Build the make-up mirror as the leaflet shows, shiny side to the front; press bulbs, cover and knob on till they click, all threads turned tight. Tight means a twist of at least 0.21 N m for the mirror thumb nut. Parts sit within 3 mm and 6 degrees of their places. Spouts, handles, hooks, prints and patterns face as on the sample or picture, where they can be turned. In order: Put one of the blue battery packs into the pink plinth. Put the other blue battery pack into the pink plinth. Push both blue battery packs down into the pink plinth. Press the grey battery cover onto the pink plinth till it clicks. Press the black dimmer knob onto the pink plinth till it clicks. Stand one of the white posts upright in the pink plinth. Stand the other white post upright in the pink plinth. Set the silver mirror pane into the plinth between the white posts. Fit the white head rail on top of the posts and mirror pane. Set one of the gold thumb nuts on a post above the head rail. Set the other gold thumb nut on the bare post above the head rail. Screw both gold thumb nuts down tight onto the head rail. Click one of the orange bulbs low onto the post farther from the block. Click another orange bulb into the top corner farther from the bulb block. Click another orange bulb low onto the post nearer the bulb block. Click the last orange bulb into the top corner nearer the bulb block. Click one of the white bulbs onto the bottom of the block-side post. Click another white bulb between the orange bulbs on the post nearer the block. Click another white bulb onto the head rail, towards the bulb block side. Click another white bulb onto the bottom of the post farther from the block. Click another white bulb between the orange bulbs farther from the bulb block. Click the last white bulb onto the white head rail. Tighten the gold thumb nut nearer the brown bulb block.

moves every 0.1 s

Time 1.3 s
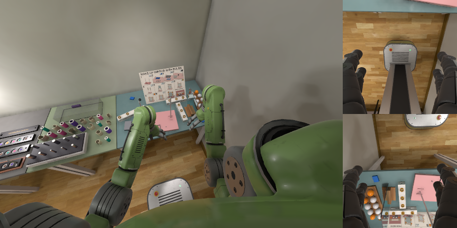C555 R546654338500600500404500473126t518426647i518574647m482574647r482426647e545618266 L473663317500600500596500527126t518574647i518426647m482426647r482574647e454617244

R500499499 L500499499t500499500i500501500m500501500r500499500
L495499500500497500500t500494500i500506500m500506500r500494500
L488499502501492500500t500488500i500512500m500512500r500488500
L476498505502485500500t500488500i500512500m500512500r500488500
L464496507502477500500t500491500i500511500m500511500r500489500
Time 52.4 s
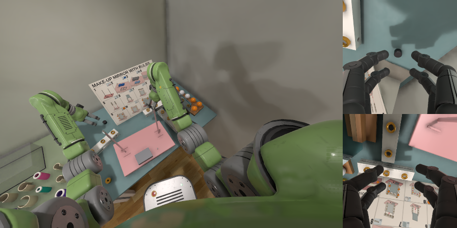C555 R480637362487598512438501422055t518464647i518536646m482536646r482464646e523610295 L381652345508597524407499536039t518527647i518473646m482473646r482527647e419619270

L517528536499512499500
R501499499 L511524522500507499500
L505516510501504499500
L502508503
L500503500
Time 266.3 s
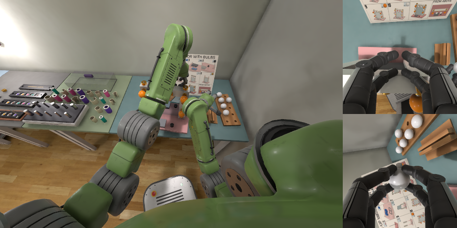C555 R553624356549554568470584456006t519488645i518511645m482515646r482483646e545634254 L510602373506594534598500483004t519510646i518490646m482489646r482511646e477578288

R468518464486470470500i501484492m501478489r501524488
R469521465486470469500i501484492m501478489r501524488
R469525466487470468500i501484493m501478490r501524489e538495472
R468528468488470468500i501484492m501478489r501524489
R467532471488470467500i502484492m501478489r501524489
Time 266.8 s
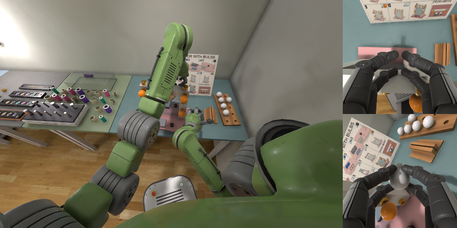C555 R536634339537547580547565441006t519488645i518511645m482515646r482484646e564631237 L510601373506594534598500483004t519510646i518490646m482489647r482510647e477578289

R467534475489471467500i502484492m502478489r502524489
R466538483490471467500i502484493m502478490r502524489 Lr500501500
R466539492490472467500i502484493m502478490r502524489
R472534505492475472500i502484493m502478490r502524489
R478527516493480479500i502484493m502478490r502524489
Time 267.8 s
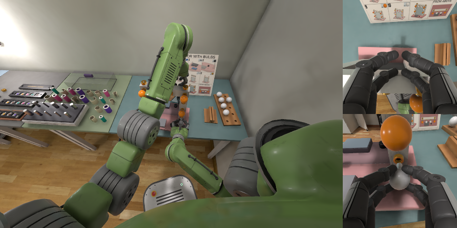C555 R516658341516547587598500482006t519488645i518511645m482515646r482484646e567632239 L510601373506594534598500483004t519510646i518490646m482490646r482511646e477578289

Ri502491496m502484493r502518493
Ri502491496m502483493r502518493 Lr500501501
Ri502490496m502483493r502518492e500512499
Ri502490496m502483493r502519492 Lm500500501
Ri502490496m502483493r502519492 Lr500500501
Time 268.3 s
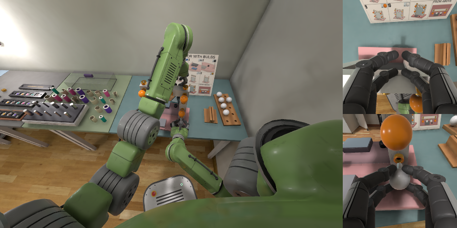C555 R516658341516547587598500482007t519488646i518511645m482515646r482483646e567633239 L510601373506594534598500483004t519510646i518490646m482490646r482511646e477578289

Ri502490496m502483493r502519492
R499498499i502490496m502483493r502518492
R499497502496500501500i502490496m502483493r502518492
R500497506493500501500i502490496m502483493r502519492
R500497508494500501500i502490496m502483493r502519492
R500498507i502490496m502483493r502519492
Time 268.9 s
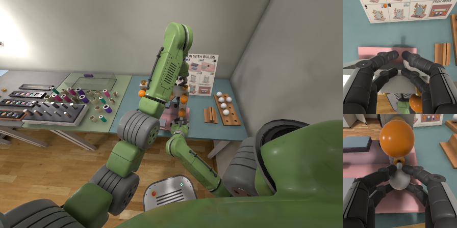C555 R516657344515554583598500482007t519488646i518511645m482515646r482483646e563633240 L510601373506594534598500483004t519510646i518490646m482489647r482510647e477578289

R501498505499500500500i502490496m502483492r502519492
R501499504i502491496m502483492r502519492
Ri502491496m502483492r502518492
Rt498506498i503491496m502483493r502519492
R499498498i503491497m502483493r502519492
Ri503491497m503483493r503519492 Lm500500499
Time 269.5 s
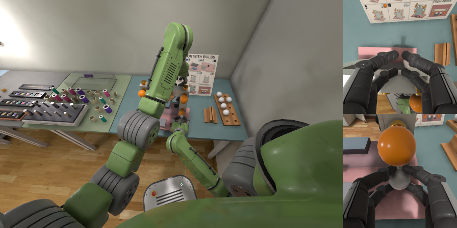C555 R516657346515555582598500482007t519488646i518511645m482515646r482483646e561633240 L510601373506594534598500483004t519510646i518490646m482489647r482510647e477578289

R499499499t499508497i503488495m503480491r502523490
R500499501t499511495i503483492m502475488r502527486 L499505495
R500499503i503483492m502475488r502527486 L499507495r500501499
R500499505500500500500i503483492m502476488r502526487 L499507495
R501498507t498512494i503480490m502472485r502530484
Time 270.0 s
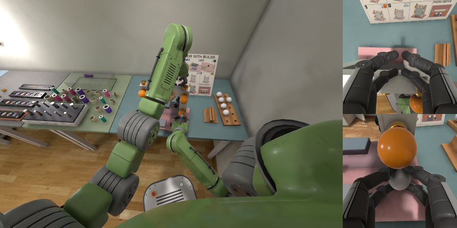C555 R517657347515555582598500482006t519489645i518511645m482515646r482484646e560634241 L510602373506594535598500483004t519510646i518490646m482490646r482511646e477578289

R501498510t498516492i502475487m502467481r502535480 L500507495m500499501
R501498511t500521488i500469480m500465480r500536480
R502498510
Ri500469481 Lm500498501r500500501
hold
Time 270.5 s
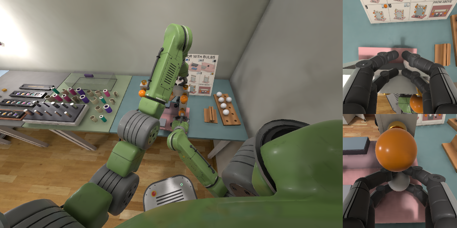C555 R517658349515556581598500482000t521494642i518509643m482514644r482483645e559634242 L510602374506594535599500483004t519510646i518490646m482491646r482511646e477578290

Lm500497501r500499501
R500497508t498513492i500472483m500467482r500537481
R499498504t498505497i500481490m500477489r500528488 L500504495m500497501
R499498500502500500500t498491502i500501499m500496498r500509497 L500501496
Rt498480505i500515503m500510502r500494501 L500501496m500498501
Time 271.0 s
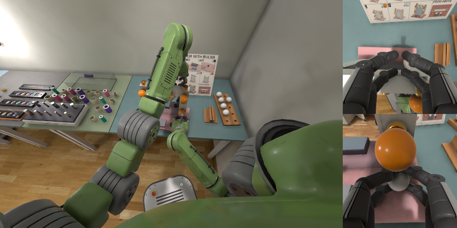C555 R517658348514556582598500482000t521495642i518508644m482514644r482482646e559634241 L510601373506594534599500483004t519510646i518490646m482489647r482510647e477578290

R499499500t498478505i500518503m500512502r500493501
R499499500501500499500t498478504i500519503m500513502r500492501 Lm500499501
Rt499491501i500509501m500508501r500494501
R499497495t500499500i500502500m500502500r500498500 Lm500499501
R498495491t500503500m500499500r500501500
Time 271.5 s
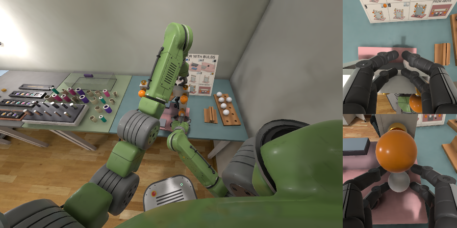C555 R517657348515555582598500482039t518472647i518527646m482527647r482473647e560634240 L510601373506594534598500483004t519510646i518490646m482489647r482510647e477578289

R497491486t500503500 Lr500501500
R496488481501500499500t500502500i500499500 L499501497
R495485476503500494500
R495484474505499487500
R496486474509499478500 Lm500499500
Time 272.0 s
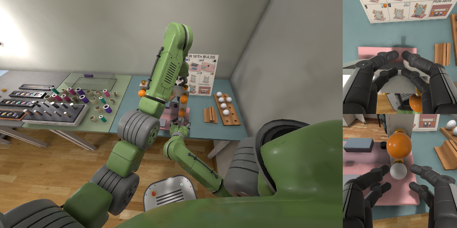C555 R515651338519551584598491483034t519475647i518525646m482525646r482475647e566631242 L510601373506594534598500483004t519510646i518490646m482489647r482510647e477578289

R497488475512501472500
R501488475515504471500
R505487477517508475500
R515487483518513484500 Lm500499500
R525485492519518495500 L500501496
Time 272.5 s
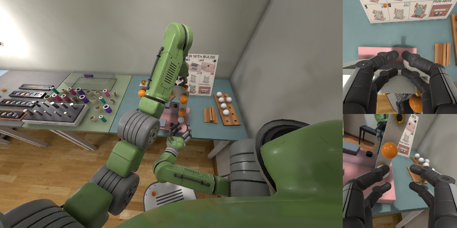C555 R519643326543514589584458466034t519475647i518525646m482525646r482475647e566631251 L510601373506594534598500483004t519510646i518490646m482489647r482511647e477578289

R534484503519522508500
R540482513519523520500
R542482519517522527500 Lm500500499r500501500
R542483522516522530500 Lm500500499
R541483523515522531500 Lm500501500
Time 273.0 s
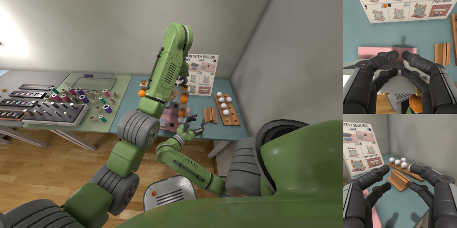C555 R540635333572510568569502427034t519475647i518525646m482525646r482475647e558633247 L510601373506594534598500483004t519510646i518490646m482489646r482510646e477578289

R539484524514521531500 Lm500500501r500501500
R539485524514521530500
R538486523514521530500
R538488523513522530500
R538490522513522530500
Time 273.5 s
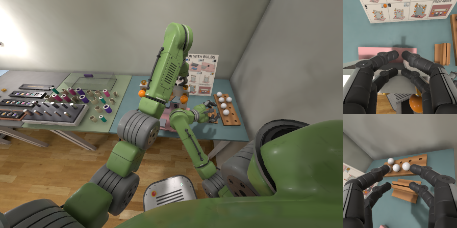C555 R562629346581540543521549415034t519475647i518525646m482525646r482475647e545633256 L510601373506594534598500483004t519510646i518490646m482489647r482511646e477578289

R538492521512522529500
R537495520511522529500
R537498518511522529500
R537502516510521529500
R536507513509519530500
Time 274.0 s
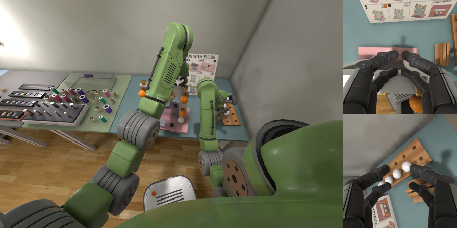C555 R581629356563573524458559431034t519475647i518525646m482525646r482475647e544628278 L510601372506594534598500483004t519510646i518490646m482489647r482510646e477578288

R534512510508516530500
R532518507507511530500 Lm500500499
R529522505507506530500
R523527502507499528500e527503502
R517528500507493526500 Lr500501501
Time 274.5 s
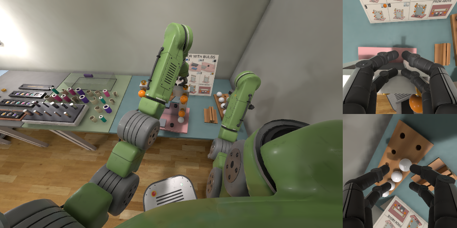C555 R596641360520594526422531446034t519475647i518525646m482525646r482475647e558626286 L510602372506594534598500483004t519510646i518490646m482489646r482510646e477578288

R511524499507488522500
R507519499508486516500
R503513499506489510500 Lm500500501
R500507499504492506500
R499502499
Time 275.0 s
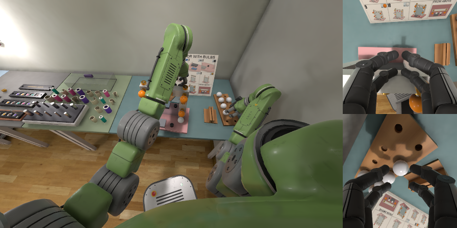C555 R598651361488592536427516433034t519475647i518525646m482525646r482475647e565630284 L510602372506594534598500483004t519510646i518490646m482489647r482510647e477578288

R500500498501498501500 Lm500501500
hold
hold
R499499499
Lr500502500
hold
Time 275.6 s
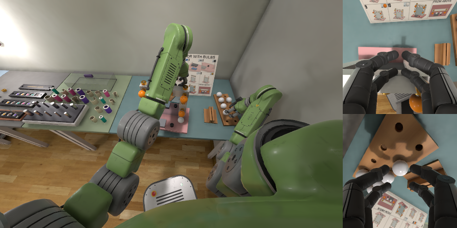C555 R598652362486592536428516432034t519475647i518525646m482525646r482475647e566630284 L510602372506594534598500483004t519510646i518490646m482489647r482510647e477578288

R499502499
R498507501
R497512503
R497515505
R497516506
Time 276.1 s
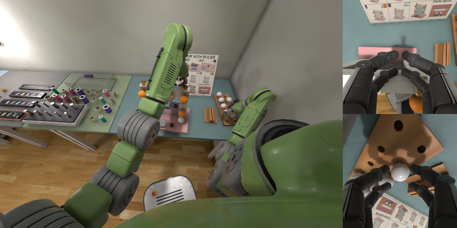C555 R598658364486592536428516432034t519475647i518525646m482525646r482475647e565632284 L510602372506594534598500483004t519510646i518490646m482490647r482511647e477578288

R497515505t500503500i500498500m500498500r500503500
R497511503t500508500i500492500m500492500r500508500
R498507501t500512500i500489500m500488500r500512500
R499503500t500502500i500498500m500498500r500502500
Rt500505498i500493498m500493498r500507498 Lr500501500
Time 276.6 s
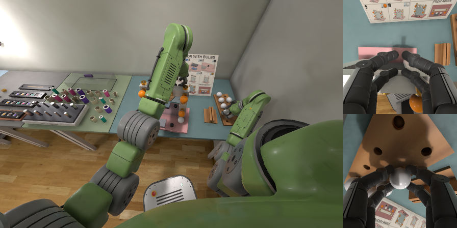C555 R597663366486592536428516432018t519483647i518518646m482518647r482483647e564634284 L510602372506594534598500483004t519510646i518490646m482490647r482511646e477578288

Rt500509496i500487495m500486494r500514494
Rt500515493i500479490m500478490r500522490 Lm500500499
Rt500511495i500484493m500483493r500516493 Lr500501501
Rt499507497i500489495m500487495r500511495
R499499499t499506498i500490497
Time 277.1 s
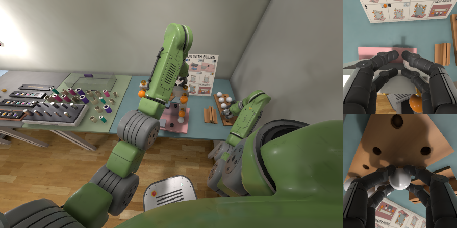C555 R597663366486592536428516432012t519486645i518514644m482516645r482486645e564634284 L510602372506594534598500483004t519510646i518490646m482490646r482511647e477578288

hold
Rr500512496
Lm500501500
R500498498
R500494498
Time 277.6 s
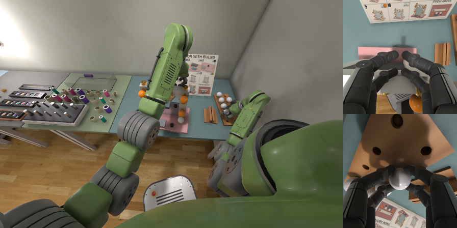C555 R597663366486592536428516432013t519486645i518514645m482516645r482485645e564634284 L510602372506594534598500483004t519510646i518490646m482489646r482510647e477578288

R499490498
R499483498 Lm500501500
R499476499501500499500
R495469500502499494500
R488465500503497487500 Lm500501500
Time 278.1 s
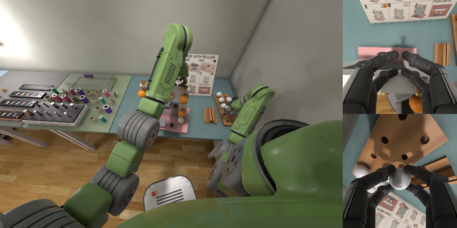C555 R595651366491592538430522432013t519486645i518514645m482516645r482485645e564631285 L510602372506594534598500483004t519510646i518490646m482489647r482510647e477578288

R474465502505493479500
R460469505506490473500t499508497i500489495m500487495r500513495
R449474505506487470500t499507497i500490496m500488495r500512495 Lm500501500
R444479502505484468500
R445484496503481468500i500489496m500487495r500513495 Lr500501500
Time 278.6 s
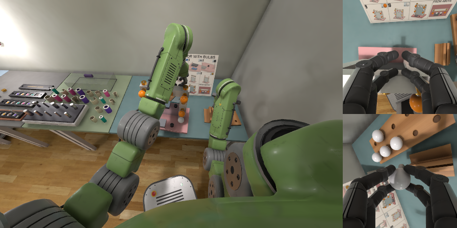C555 R576638369525584548463554425012t519486645i518514645m482516645r482485645e549633279 L510602372506594534598500483004t519510646i518490646m482490647r482511647e477578288

R448489489501478468500t499509497i500486495m500484494r500515494
R453492480499476468500t499511495i500484493m500482492r500517492
R459495471497474468500i500483493m500481492r500518492
R464496463495472468500
R467495459495471468500
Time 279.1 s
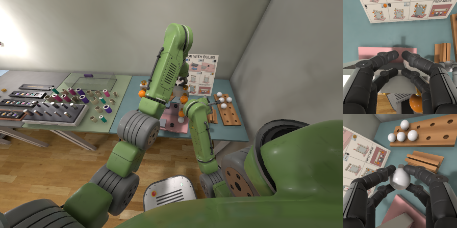C555 R551633356545561565541550424011t519486645i518514645m482515645r482486645e544637257 L510602373506594534598500483004t519510646i518490646m482490647r482511647e477578289

R467493459495470469500
R463492461496470471500
R459490466498470473500
R455488473500470475500 Lm500499500
R454488483503470480500
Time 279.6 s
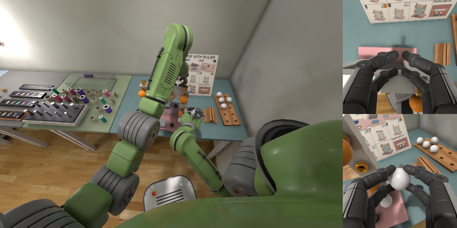C555 R532627340533544583589515457011t519486645i518514645m482515645r482486645e562634241 L510602373506594534598500483004t519510646i518490646m482490647r482511647e477578289

R458489491504471485500
R468492499504475492500
R479495504503480499500
R489498505501487502500 Lm500501500
R496499503501493503500
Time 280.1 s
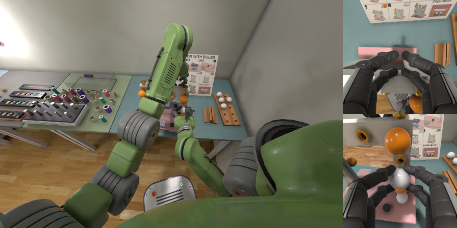C555 R516623341501536593600505497011t519486645i518514645m482515645r482486645e569632236 L510602373506594534598500483004t519510646i518490646m482489647r482511647e477578289

R499500501500496503500t499508497i500487494m501485494r500515494 Lr500501500
Rt499506498i501490496m501488496r501511496
R499500499
hold
Lm500499500
Lm500499500
Lm500499500
Lm500501500
Lm500501500
Lm500501500
Lm500499500
Lm500499500
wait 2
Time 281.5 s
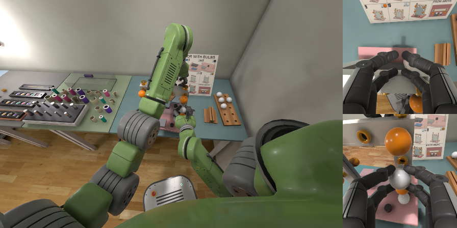C555 R516623341498536593600507500012t519486645i518514645m482516646r482485645e568632234 L510602373506594534598500483004t519510646i518490646m482489646r482511646e477578289

R499499502498503500500 Lm500500501
R498499505496505501500 Lm500500501r500500501
R498499507497505501500 Lm500501500
R499499507498503500500
R500499506 Lm500500499
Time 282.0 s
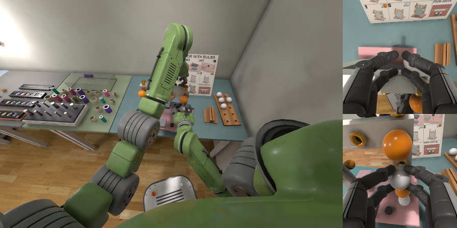C555 R516623345503540592599507493012t519486645i518514645m482516646r482485645e563634239 L510602373506594534598500483004t519510646i518490646m482490647r482511647e477578289

R500499504
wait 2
Lr500501500
hold
R499499499t500509496i501487494m501484493r501515494
R500498501t500513494i501480491m501478489r501521490 L499504495
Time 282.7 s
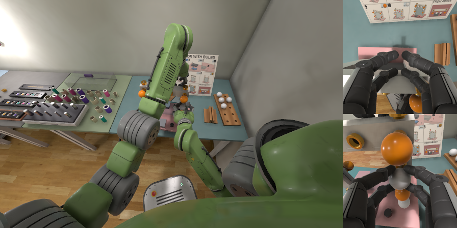C555 R516623347504540591599507493012t519486645i518514645m482515645r482485645e561634239 L510602373506594534598500483004t519510646i518490646m482489646r482510647e477578289

R500498503t500514493i501479490m501477488r501522489 L499507494
R500499505t499514494r501523489
R501499507t499515493i500479490m500477489r500525488 L500507495m500500501r500501500
R501498509t499517492i500476488m500474487r500528486
R501498511t499519490i500474485m500471484r500531483
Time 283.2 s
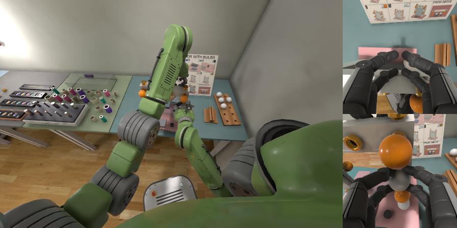C555 R517624349503541591599507493006t520489644i518511643m482514644r482485644e559634241 L510602374506594535599500483004t519510646i518490646m482490647r482511647e477579290

Rt499519490i500472485m500469484r500533482
Ri500473485m500470484
hold
hold
R500498504t499515492i500477488m500473487r500530485 L500504495
R500499500t499503498i500491497m500487496r500515495 L500501496
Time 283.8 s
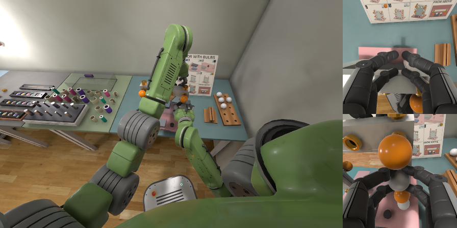C555 R517624349503541591599507493005t521490644i518511643m482513643r482485644e559634240 L510602373506594534599500483004t519510646i518490646m482490647r482511647e477578290

R500499500501500500500t499490502i500508503m500505502r500497501 Lm500499500
Rt499485503i500514504m500512503r500490502 L500500496
Rt499485503i500516504m500513503r500490502
R499499500t498489502m500513502r500490502 Lr500500499
R499497494t499497501i500504501m500505501r500496501
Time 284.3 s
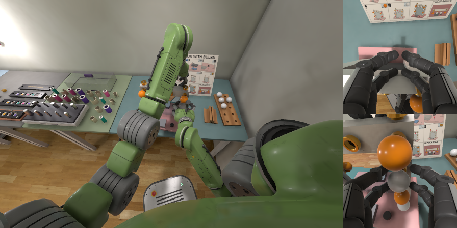C555 R517624348503541591599507493037t519473647i518526647m482527647r482474647e559634239 L510602373506594534598500483004t519510646i518490646m482490646r482511646e477578289

R499495490t499501500m500501500r500499500 Lm500499501
R499494485i500499500m500498500r500502500 Lr500500501
R499492479500501501500
R500488472500505506500 Lm500499500
R503487469500510513500
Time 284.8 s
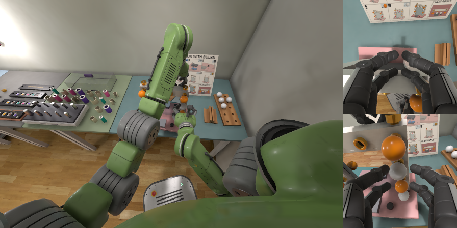C555 R517619338505541591598514488035t518475647i518526647m482526647r482475647e565632239 L510602373506594534598500483004t519510646i518490646m482489647r482511647e477578289

R509491473499517524500
R516497481499523533500
R521503490499527536500
R524507497498529535500
R525510504499530533500
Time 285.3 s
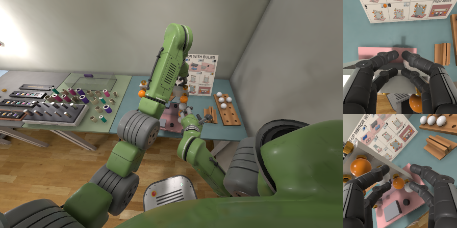C555 R528620332518550585560563451035t518475647i518526647m482526647r482475647e567633239 L510602373506594534598500483004t519510646i518490646m482489647r482510647e477578289

R526512508500531532500
R527514513501532531500
R528515516502532529500
R530515520503533527500
R532515522504534527500 Lr500500499
